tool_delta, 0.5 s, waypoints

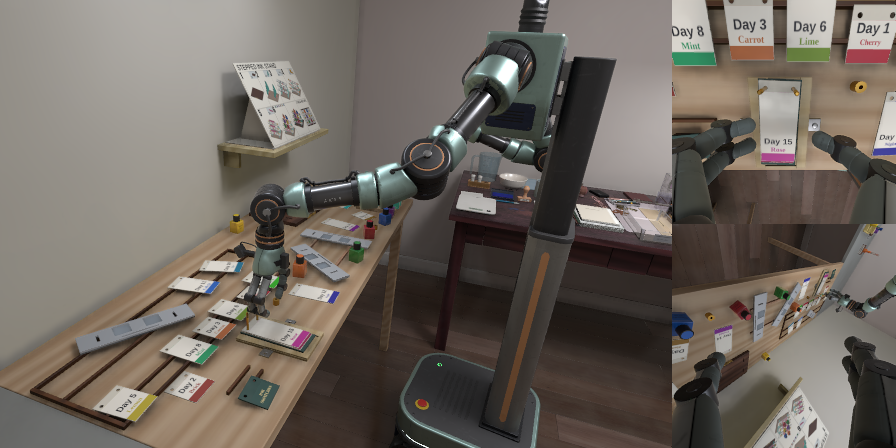R 289 363 1420, -68 50 -53, 2 -72 -70, 126, tips 0 -75 146, 12 74 147, -12 74 147. L -117 536 808, 0 100 0, 39 0 92, 57, tips 0 37 135, 12 -36 136, -12 -37 137. Base. Camera 615, 2 39 92, 100 -5 0

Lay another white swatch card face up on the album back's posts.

R500498497500500500500t500500500i500500500m500500500 L500503498500500500499t500500500i500500500m500500500 B480438385
